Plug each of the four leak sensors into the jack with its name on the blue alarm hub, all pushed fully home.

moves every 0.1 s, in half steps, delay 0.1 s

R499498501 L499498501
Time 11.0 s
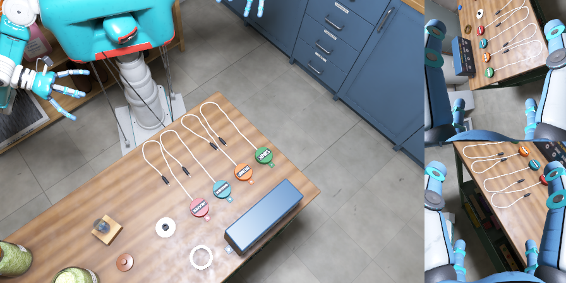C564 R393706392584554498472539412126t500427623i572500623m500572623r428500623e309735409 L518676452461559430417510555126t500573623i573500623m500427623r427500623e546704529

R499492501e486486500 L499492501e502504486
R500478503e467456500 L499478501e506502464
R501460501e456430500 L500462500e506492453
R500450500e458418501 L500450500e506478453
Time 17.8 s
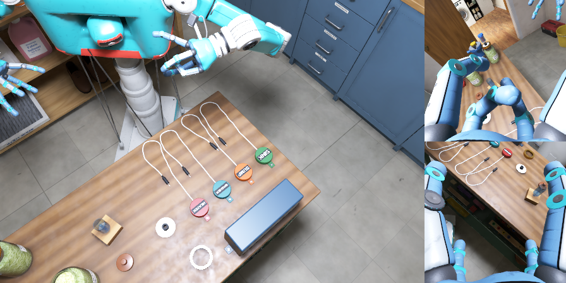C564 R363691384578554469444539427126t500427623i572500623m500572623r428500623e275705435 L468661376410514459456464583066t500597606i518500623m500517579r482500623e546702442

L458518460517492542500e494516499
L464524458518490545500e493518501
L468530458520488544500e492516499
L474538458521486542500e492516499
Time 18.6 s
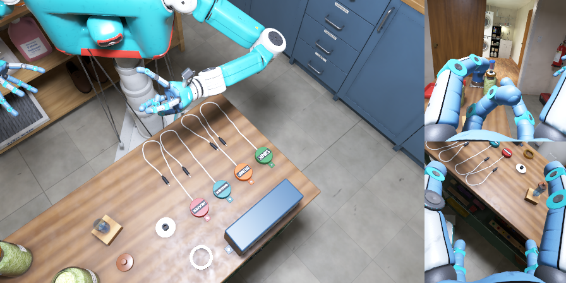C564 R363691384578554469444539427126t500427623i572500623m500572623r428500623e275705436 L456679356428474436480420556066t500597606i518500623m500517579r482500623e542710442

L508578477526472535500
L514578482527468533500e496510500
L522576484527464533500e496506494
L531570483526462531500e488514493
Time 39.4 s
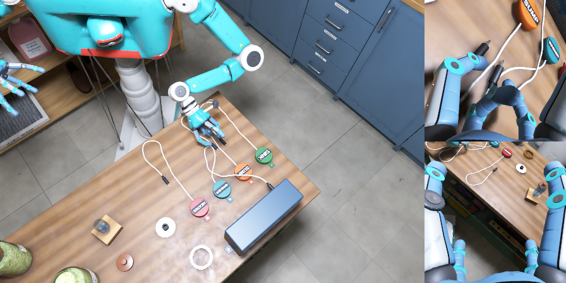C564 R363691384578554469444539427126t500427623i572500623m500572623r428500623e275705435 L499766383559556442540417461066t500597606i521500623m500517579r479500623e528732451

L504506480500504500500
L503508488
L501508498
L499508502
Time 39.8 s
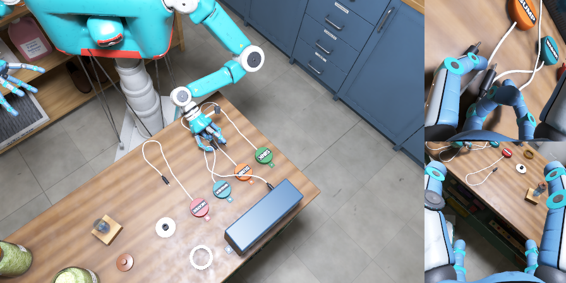C564 R363691384578554469444539427126t500427623i572500623m500572623r428500623e275705435 L500768379558556440539417460066t500597606i521500623m500517579r479500623e528731450

L499506502
L500506500
Li502500501
L501504503i504500502
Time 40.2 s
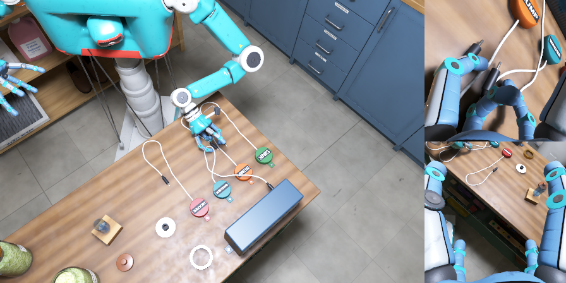C564 R363691384578554469444539427126t500427623i572500623m500572623r428500623e275705435 L500769379558555440538417460066t500597606i520500622m500517579r479500623e528732450

Li505500503
Li506500503
Li507500502
hold
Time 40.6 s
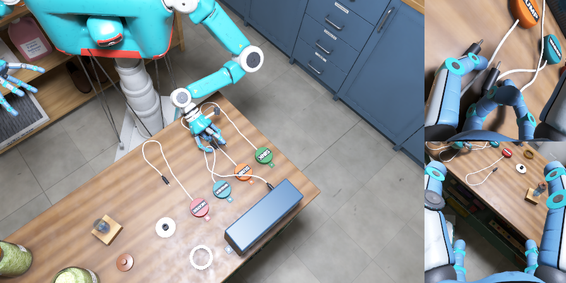C564 R363691384578554469444539427126t500427623i572500623m500572623r428500623e275705436 L499769379558555440538417460066t500597606i521500624m500517579r479500623e528732450

L501502503
L501500503i506500500
Li504500499
L501500503i502500499
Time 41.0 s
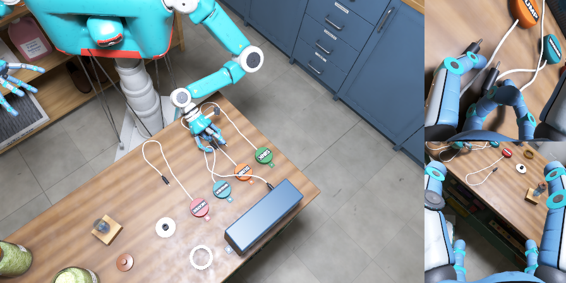C564 R363691384578554469444539427126t500427623i572500623m500572623r428500623e275705435 L499769379558555440538417460066t500597606i524500624m500517579r479500623e528732450

Li500500499
Li497500500
Li495500500
Li492500501r503500500
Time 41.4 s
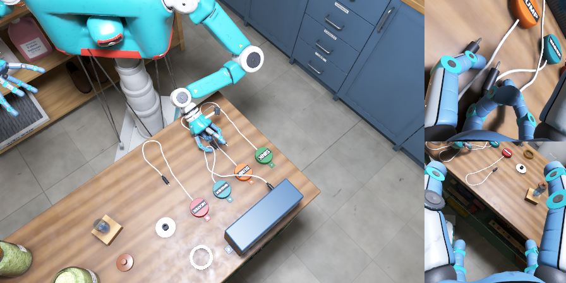C564 R363691384578554469444539427126t500427623i572500623m500572623r428500623e275705435 L499769379558555440538417460066t500597606i523500622m500517579r479500623e528732450

L502498501i491500501
Li491500500
Li493500500
Li501500500
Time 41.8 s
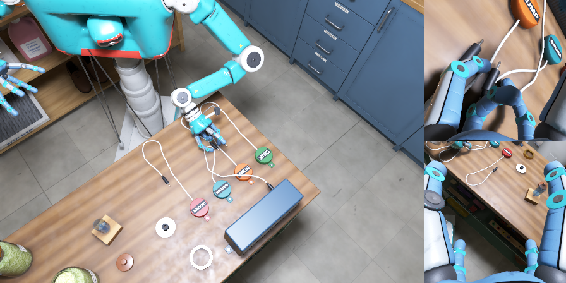C564 R363691384578554469444539427126t500427623i572500623m500572623r428500623e275705435 L500769379558556440539417460066t500597606i513500623m500517579r481500623e528732450

Li505500500
Li506500500
hold
hold
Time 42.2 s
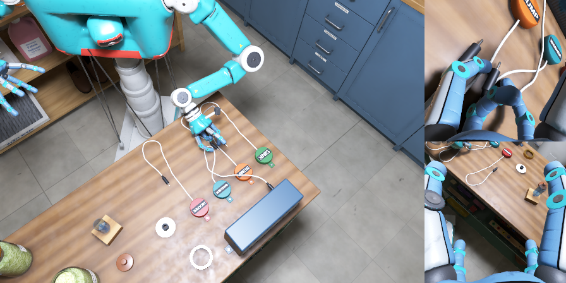C564 R363691384578554469444539427126t500427623i572500623m500572623r428500623e275705435 L500769379558556440539417460066t500597606i516500623m500517579r481500623e528732450

hold
Li501500500
Li489500499r509500500
hold
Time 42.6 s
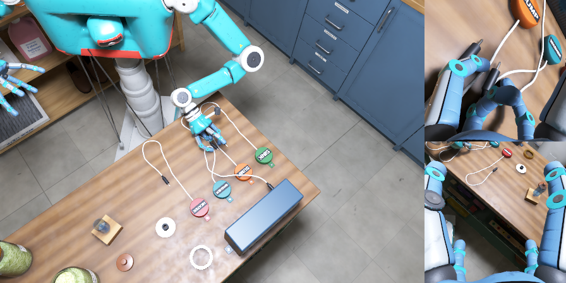C564 R363691384578554469444539427126t500427623i572500623m500572623r428500623e275705435 L500769379558556440539417460066t500597606i518500623m500517579r481500623e528732450

Li489500498r510500499
Li492500498r510500498
Li491500496r513500496
Li487500494r513500495
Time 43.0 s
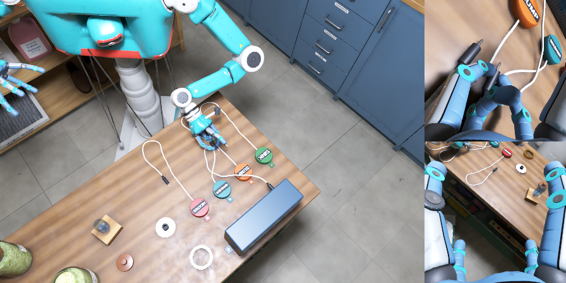C564 R363691384578554469444539427126t500427623i572500623m500572623r428500623e275705435 L500769379558556440539417460066t500597606i509500623m500517579r489500624e528732450

Li484500491r515500493
Li483500490
Li482500488
Li482500488r513500493
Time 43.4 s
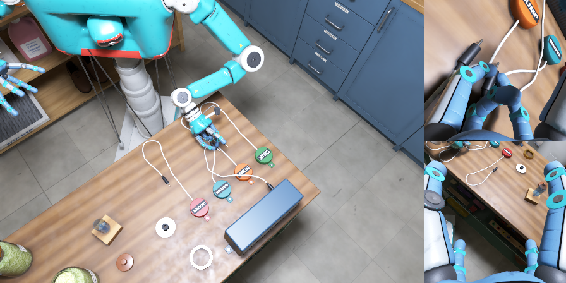C564 R363691384578554469444539427126t500427623i572500623m500572623r428500623e275705435 L500769379558556440539417460066t500597606i507500623m500517579r491500624e528732450

hold
hold
Li509500500r491500500
hold
Li509500500r491500500
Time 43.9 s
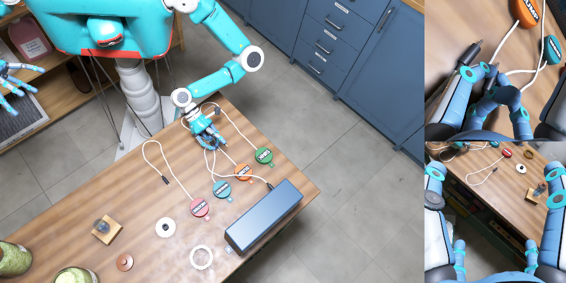C564 R363691384578554469444539427126t500427623i572500623m500572623r428500623e275705435 L500769379558556440539417460066t500597606i507500622m500517579r490500624e528732450

Li509500499r491500499
Li510500500r491500500
Li507500501r494500500
Li505500502r497500500
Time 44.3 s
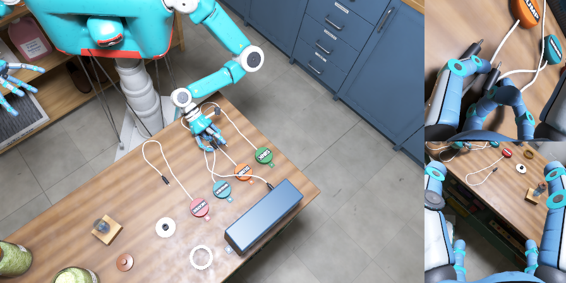C564 R363691384578554469444539427126t500427623i572500623m500572623r428500623e275705435 L500769379558556440539417460066t500597606i518500621m500517579r480500623e528732450

Li505500503
Li505500503
hold
Li501500501
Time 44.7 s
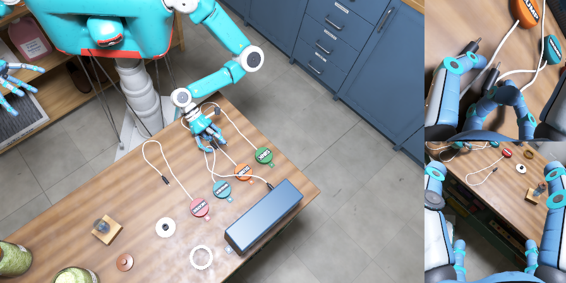C564 R363691384578554469444539427126t500427623i572500623m500572623r428500623e275705435 L500769379558556440539417460066t500597606i524500624m500517579r477500623e528732450

Li498500499
Li495500497
Li493500496
Li494500495
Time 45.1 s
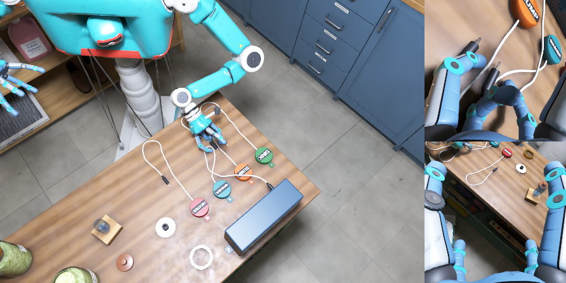C564 R363691384578554469444539427126t500427623i572500623m500572623r428500623e275705435 L500769379558556440539417460066t500597606i521500623m500517579r477500623e528732450

hold
Li501500500
Li504500503
hold
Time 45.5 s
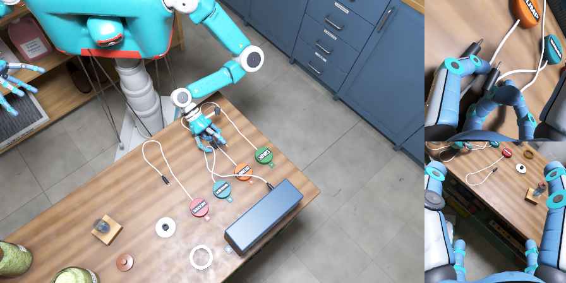C564 R363691384578554469444539427126t500427623i572500623m500572623r428500623e275705435 L500769379558556440539417460066t500597606i517500619m500517579r477500623e528732450

L499492502i505500503
L498490504i506500504
L497492507498502499500i503500502
L496496509i499500500
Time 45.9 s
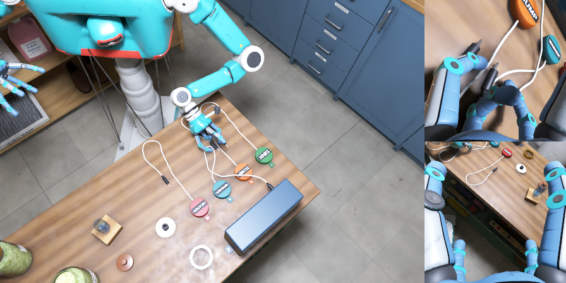C564 R363691384578554469444539427126t500427623i572500623m500572623r428500623e275705435 L499768379558556440539417460066t500597606i522500624m500517579r477500623e528732450

L497500507
L498504506
L498508504i499500499
L501506503
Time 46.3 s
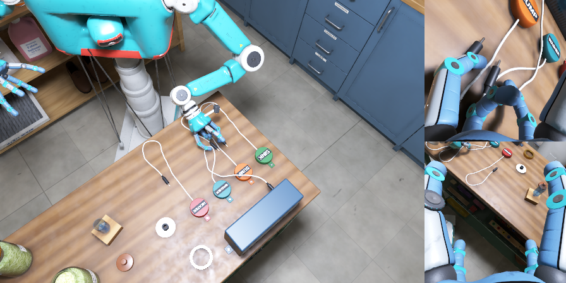C564 R363691384578554469444539427126t500427623i572500623m500572623r428500623e275705435 L499769381558555439538416460066t500597606i522500624m500517579r477500623e528732451

L501506503
L502506501i503500501
hold
Li504500501
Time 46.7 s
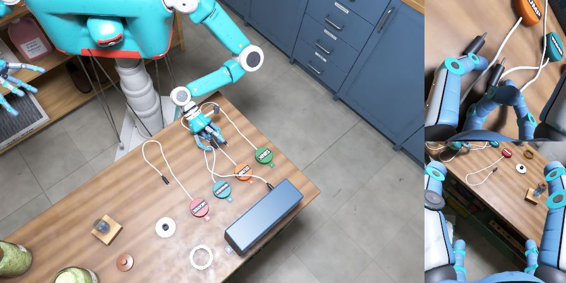C564 R363691384578554469444539427126t500427623i572500623m500572623r428500623e275705435 L499770381558555439538416460066t500597606i521500623m500517579r477500623e528732451

Li504500501
Li505500501
hold
Li503500501
